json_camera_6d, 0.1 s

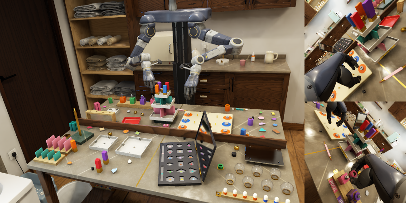R 2 -81 1698, 10 92 38, 16 36 -92, 16, tips 15 28 124, 24 59 126, 6 60 126, -10 43 56, -22 42 51. L 238 -32 1551, 8 92 38, 51 -36 78, 26, tips 15 -26 124, 23 -67 126, 6 -68 126, -10 -40 66, -21 -39 59. Base. Camera 752, -9 -91 -40
{"right": {"position": [0.002, -0.081, 1.698], "rotation": [0.981, -0.157, 0.114, 0.164, 0.356, -0.920], "gripper": 0.016, "thumb": [0.015, 0.028, 0.124], "index": [0.024, 0.059, 0.126], "middle": [0.006, 0.060, 0.126], "ring": [-0.010, 0.043, 0.056], "little": [-0.022, 0.042, 0.051]}, "left": {"position": [0.238, -0.032, 1.551], "rotation": [-0.854, -0.133, 0.503, 0.514, -0.364, 0.777], "gripper": 0.026, "thumb": [0.015, -0.026, 0.124], "index": [0.023, -0.067, 0.126], "middle": [0.006, -0.068, 0.126], "ring": [-0.010, -0.040, 0.066], "little": [-0.021, -0.039, 0.059]}, "base": [0.000, 0.000, 0.000]}

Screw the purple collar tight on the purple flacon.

{"right": {"position": [0.002, -0.078, 1.699], "rotation": [0.981, -0.153, 0.116, 0.164, 0.350, -0.922], "gripper": 0.002, "thumb": [0.017, 0.046, 0.119], "index": [0.022, 0.050, 0.123], "middle": [0.006, 0.052, 0.122], "ring": [-0.010, 0.042, 0.056], "little": [-0.022, 0.042, 0.051]}, "left": {"position": [0.238, -0.032, 1.551], "rotation": [-0.854, -0.133, 0.503, 0.514, -0.364, 0.777], "gripper": 0.026, "thumb": [0.015, -0.026, 0.125], "index": [0.023, -0.068, 0.126], "middle": [0.006, -0.068, 0.126], "ring": [-0.010, -0.040, 0.066], "little": [-0.020, -0.039, 0.059]}, "base": [0.000, 0.000, 0.000]}
